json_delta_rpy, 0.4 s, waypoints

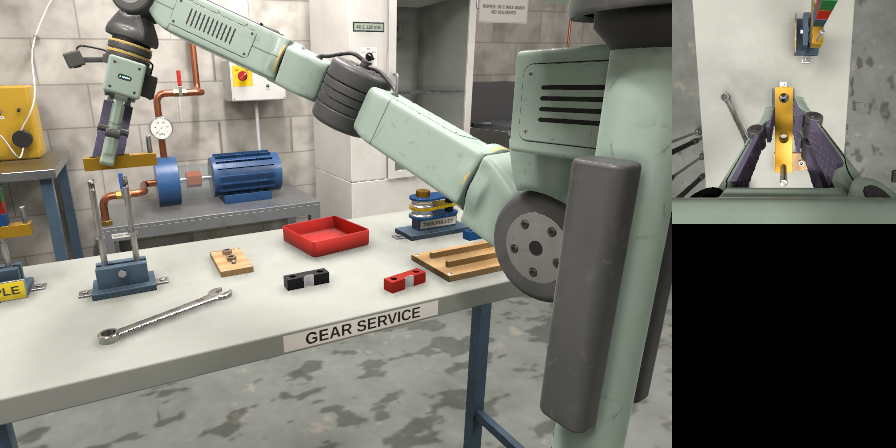R 793 367 235, 3 32 -95, 100 -10 0, 21. Base. Camera -57 425 336, 84 -46 -29, -49 -87 -2

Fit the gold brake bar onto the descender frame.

{"arm": {"position": {"x": -1.4, "y": 7.1, "z": -8.5}, "rotation": {"roll": 0.1, "pitch": -0.1, "yaw": -0.1}, "grip": 0.00}}
